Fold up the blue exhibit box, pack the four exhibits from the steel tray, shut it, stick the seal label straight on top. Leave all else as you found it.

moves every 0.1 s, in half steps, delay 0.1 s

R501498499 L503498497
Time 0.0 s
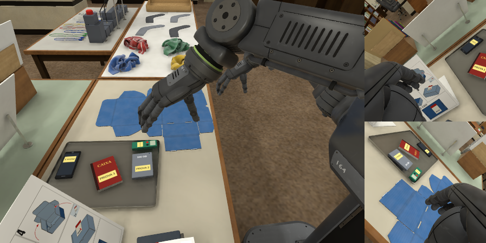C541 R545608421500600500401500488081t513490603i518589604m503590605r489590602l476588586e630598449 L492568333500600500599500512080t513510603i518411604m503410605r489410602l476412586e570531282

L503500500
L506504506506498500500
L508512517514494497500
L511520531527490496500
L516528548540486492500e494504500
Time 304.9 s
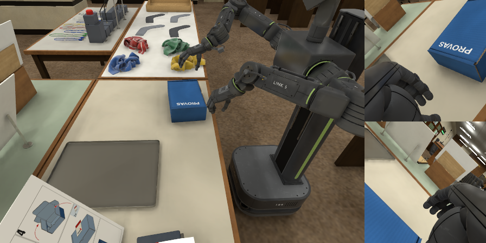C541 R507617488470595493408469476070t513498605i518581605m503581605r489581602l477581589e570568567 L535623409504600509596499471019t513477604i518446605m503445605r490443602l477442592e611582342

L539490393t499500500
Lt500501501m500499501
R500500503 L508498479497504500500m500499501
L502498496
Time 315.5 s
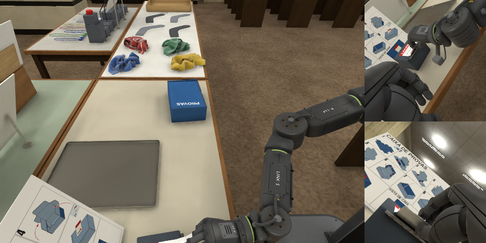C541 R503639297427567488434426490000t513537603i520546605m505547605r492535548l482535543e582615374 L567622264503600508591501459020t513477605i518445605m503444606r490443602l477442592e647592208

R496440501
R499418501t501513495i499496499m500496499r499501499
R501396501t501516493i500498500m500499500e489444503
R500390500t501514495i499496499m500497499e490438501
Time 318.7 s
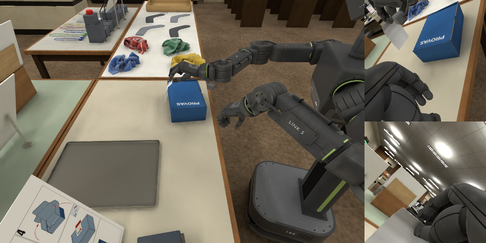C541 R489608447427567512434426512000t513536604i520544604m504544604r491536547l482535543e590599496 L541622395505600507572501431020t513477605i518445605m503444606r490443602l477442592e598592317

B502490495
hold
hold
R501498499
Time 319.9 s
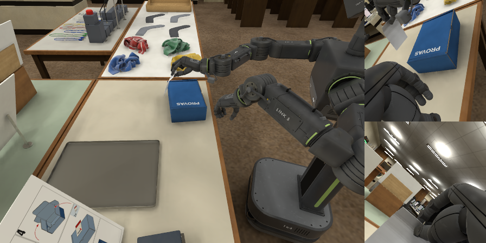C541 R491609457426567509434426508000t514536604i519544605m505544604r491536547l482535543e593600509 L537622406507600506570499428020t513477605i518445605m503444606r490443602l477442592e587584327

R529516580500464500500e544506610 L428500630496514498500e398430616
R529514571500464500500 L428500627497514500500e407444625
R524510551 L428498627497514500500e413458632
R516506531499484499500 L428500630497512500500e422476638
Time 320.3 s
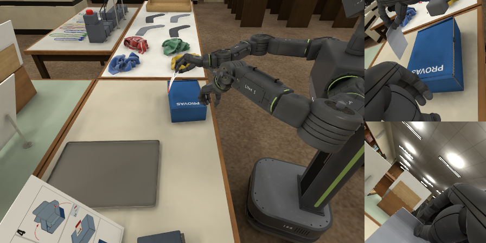C541 R495611469426567495433426495000t514536604i519544605m505544604r491536547l482535543e599601525 L524622427510600502564495423020t513477605i518445605m503444606r490443602l477442592e571574346

L431506627499512499500e430490641
L435516617499512499500e440508634
L453538589
L470556556
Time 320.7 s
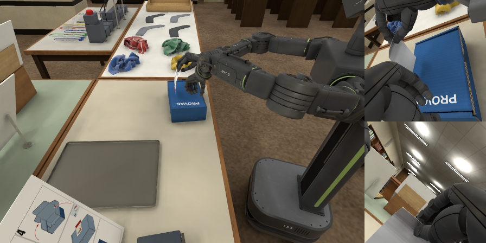C541 R496612471426567491433426492000t514536604i519544605m505544604r491536547l482535543e601601527 L513624446512599499558493419020t513477605i518445605m503444606r490443602l477442592e561573367

L487550527500502503500
L496530510
hold
hold
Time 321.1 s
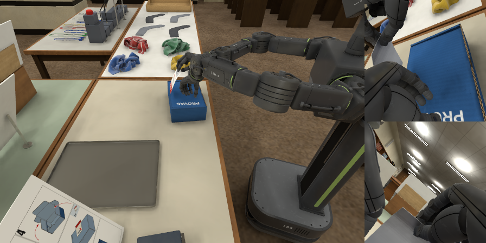C541 R496612471427567491433426492000t514536604i519544605m505544604r491536547l482535543e601601527 L510631451511599499557493418020t513477605i518445605m503444606r490443602l477442592e559576371

L503500500
hold
R507500499
R518504499500496500500
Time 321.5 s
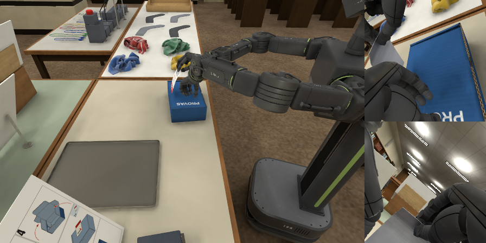C541 R496612471427567491433426492000t514536604i519544605m505544604r491536547l482535543e601601527 L510631451511599499557493418020t513477605i518445605m503444606r490443602l477442592e559576371

R527510499
R531516501
R530522502
R525528503
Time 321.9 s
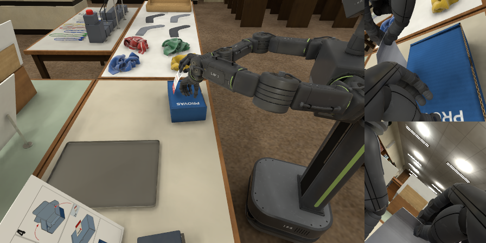C541 R500614471427567490433426491000t514536604i519544605m505544604r491536547l482535543e603603530 L510631451511599499557493418020t513477605i518445605m503444606r490443602l477442592e559576370

R528538503 L504500499
R537548504
R544558505
R547560505e526542522
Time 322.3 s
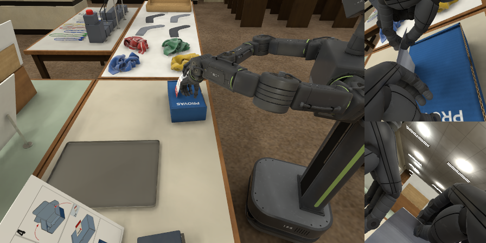C541 R505622472427567490433426491000t514536604i519544605m505544604r491536547l482535543e606609533 L510631451511599499557493418020t513477605i518445605m503444606r490443602l477442592e559576370

R544558505e525536520
R538552505 L503498500
R531546504500498500500 L495500513499500499500
R523538503 L477502536497500497500
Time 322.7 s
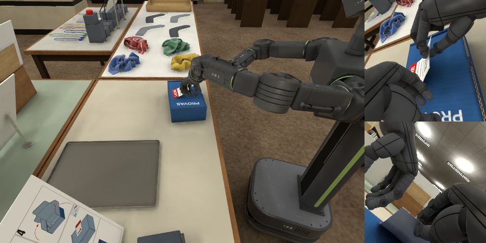C541 R511630473427567490433426491000t514536604i519544605m505544604r491536547l482535543e609615536 L510631451511599499557493418020t513477605i518445605m503444606r490443602l477442592e559577371

R516528502 L460508560494500497500
L449510574493500496500
R506506503 L450514575493500496500
L455518571494500497500
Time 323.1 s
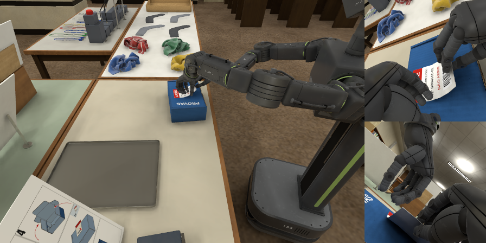C541 R513634473427567489434426490000t514536604i519544605m505544604r491536547l482535543e611617537 L504632460514599496556489418020t513477605i518445605m503444606r490443602l477442592e556581386

L468526556496500498500
L481532535e501530568
L493532515e502518534
Rt501511495
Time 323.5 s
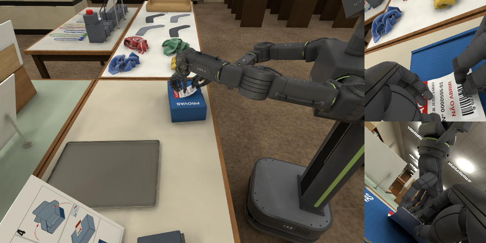C541 R513634473427567489434426490000t514536604i519544605m505544604r491536547l482535543e611617537 L498637468516599493556486418020t513477605i518445605m503444606r490443602l477442592e556586399

hold
hold
hold
hold
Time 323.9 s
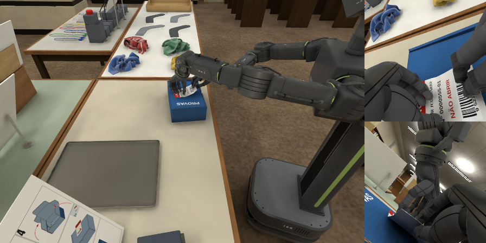C541 R513634473427567489434426490000t513535604i519543605m505544604r491536547l482535543e611617537 L498639468515599494556486418019t513477605i518445605m503445605r490443602l477442592e556586399

Lm500499500
hold
hold
L504500499
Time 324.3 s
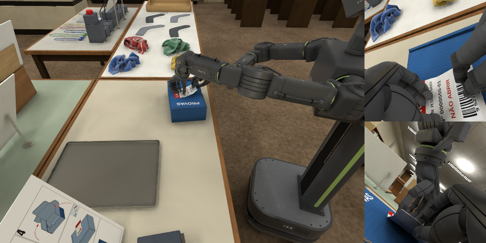C541 R513634473427567489434426490000t513535604i519543605m505544604r491536547l482535543e611617537 L498639468515599494556486418019t513477605i518445605m503445605r490443602l477442592e556586399

Lm500499501
hold
Lm500498501
hold
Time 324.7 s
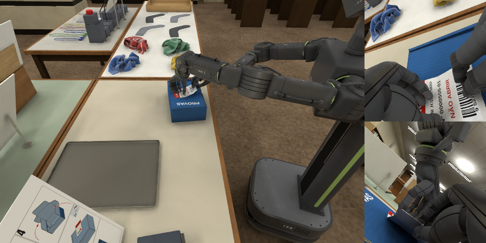C541 R513634473427567489434426490000t513535604i519543605m505544604r491536547l482535543e611617537 L498639468515599494556486418019t513477605i518445605m503445605r490443602l477442592e556585399

hold
Rt501506498i500496499m500497499
Rt501500500i500499500m500499500
Rt500499500i500501500m500501500
Rt500498500i500502500m500502500
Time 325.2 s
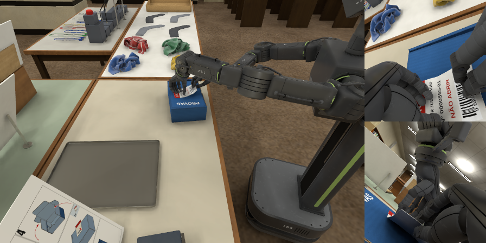C541 R513634473427567489434426490000t513534604i519544605m505544604r491536547l482535543e611617537 L498639468515599494556486418020t513477605i518445605m503445605r490443602l477442592e556585399

Rt500498500i500503500m500503500
Rt500497500i500503500m500503500
Rt500490500i500509500m500509501r500500502l500500501
Rt500489500r500499503l501498503
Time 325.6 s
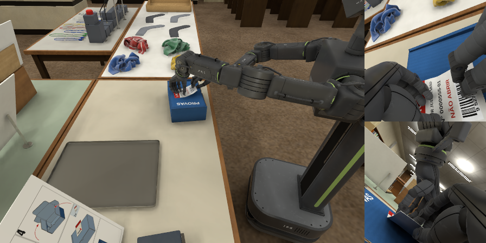C541 R513634473427567489434426490006t513530604i519548605m505549604r491536547l482535543e611617537 L498639468515599494556486418020t513477605i518445605m503445605r490443602l477442592e556585399

Rt500489500i501507501r500498506l500498505
Rt499492499i501504500m500503500l500499502 Li500499501
Rr500500503l500500501
Ri500501500r500500502l501500501
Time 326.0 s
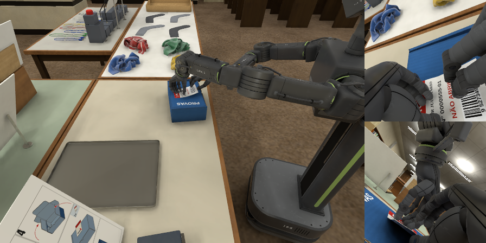C541 R513634473427567489434426490023t513520604i520555605m505555605r491534553l481533547e611617537 L498639468515599494556486418020t513477605i518445605m503445605r490443602l477442592e556585399

L503500497
Rt500499500r500500502 Lm500497501
Rt500503501l500500501
Rt500504501l500500502
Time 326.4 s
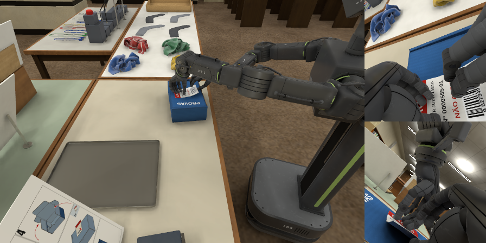C541 R513634473427567489434426490025t512518604i520556605m505555605r491534555l482533548e611617537 L498639468515599494556486418020t513477605i518444606m503444605r490443602l477442592e556585398

Rt500504501
Rt500503500
R511498500
R530498502
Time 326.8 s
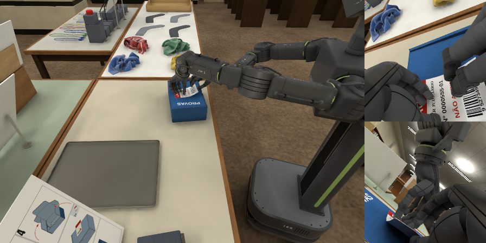C541 R513634473427567489434426490021t512522604i520556605m505555605r491534555l482533550e611617537 L498639468515599494556486418020t513477605i518444606m504444605r490443602l477442592e556585398

R549496505 Lm499498501
R565492507
R576486516e540490542
R586476526502498496500
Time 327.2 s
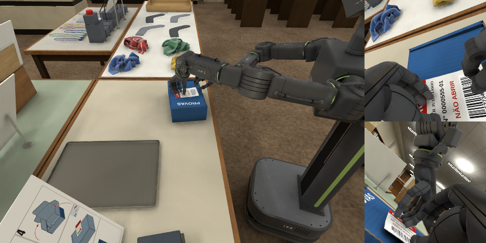C541 R521633474427567489434426490020t513523604i520556605m505555605r491534555l482533550e616618542 L498639468515599494556486418020t513477605i518444606m503444605r490443602l477442592e556585399

R587468550503496486500
R583460581505490473500 Lm500498502
R575454608508486465500
R572450622508484459500e613376575
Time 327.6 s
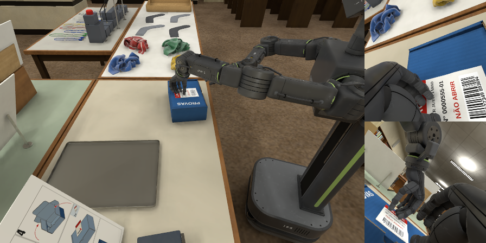C541 R534629483433573489428432487020t513523604i520556605m505555605r491534555l482533550e628607554 L498638468515599494556486418020t513477605i518444606m503444605r490443602l477442592e556585399

R571448626508484456500 Lt500500499
R569446627507484455500
R558452605505488462500
R538464566 Lm501498500
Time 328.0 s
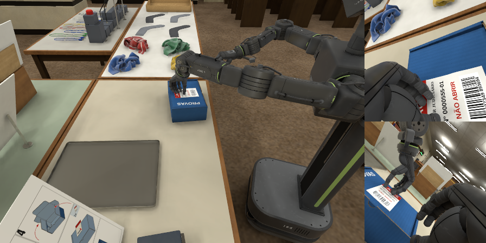C541 R546622503453587489416452477020t512523604i520556605m505555605r491534555l482533550e646589562 L498638468515599494556486418020t513477604i518444606m503444606r490443602l477442592e556585399

R518480530500496489500
hold
hold
hold
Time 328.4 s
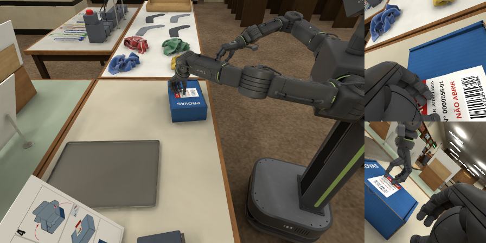C541 R549619509460591488413458474020t512523604i520556605m505555605r491534555l482533550e650585562 L498639468515599493556486418020t513477604i518444606m504445605r490443602l477442592e556585399

hold
L521500502m499498501
L540500504
L556502504
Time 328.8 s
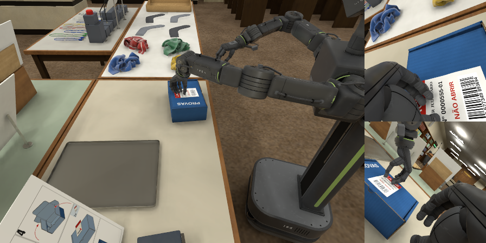C541 R549619510460591488413458474020t512523604i520556605m505555605r491534555l482533550e650585562 L500639469515599494556486419020t513477604i518444606m503444605r490443602l477442592e556584397

L562502504
L562504504
L562504504
L562504504
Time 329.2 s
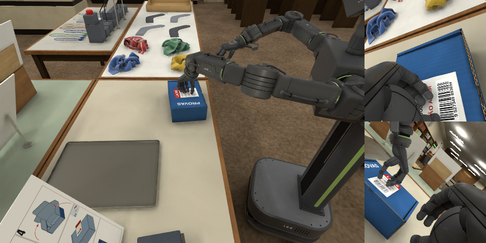C541 R549619510460591488413458474020t512523604i520556605m505555605r491534555l482533550e650585562 L510639470514599494556487419020t513477604i518444606m503444605r490443602l477442592e556580391

L561504500
L550502486
L535502470m501498501e505484468
L507502461
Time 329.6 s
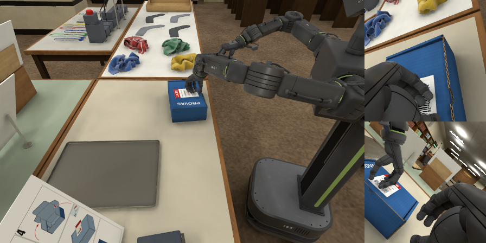C541 R549619510460591488413458474020t512523604i520556605m505555605r491534555l482533550e650585562 L518639469514599494556487418020t513477604i518444606m503443605r490443602l477442592e557577386

L478500460m501499501
L453500468m500500501
L438500476
L431500483
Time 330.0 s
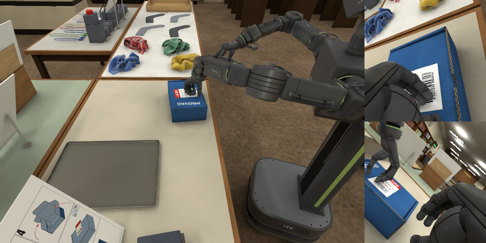C541 R549619509460591488413458474020t512523604i520556605m505555605r491534555l482533550e650586562 L513639464515599494556486418020t513477604i518444606m504445605r490443602l477442592e557579384

L430498487
L430498490
L432498496m499497501
L446498516
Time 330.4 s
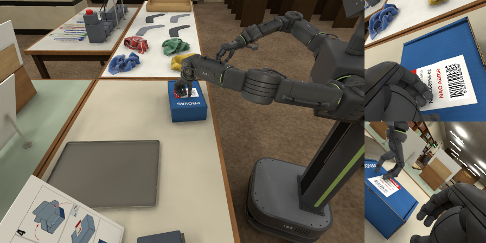C541 R549619509460591488413458474020t512523604i520556605m505555605r491534555l482533550e650586562 L501639462515599493556486418019t513477604i518444606m504446605r490443602l477442592e555584389

L461498537
L477500557
L493500565
L517502556e510502554
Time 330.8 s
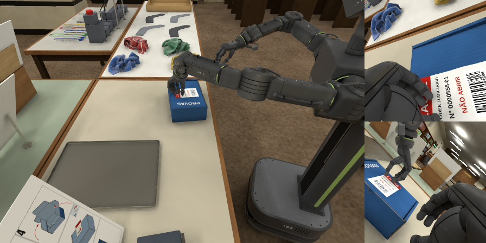C541 R549619510460591488413458474020t512523604i520556605m505555605r491534555l482533550e650585562 L496638471515599493556486418020t513477604i518444606m503445605r490443602l477442592e556588403

L540502542m500497501
L559502524
L569502514m500496502
L573504510
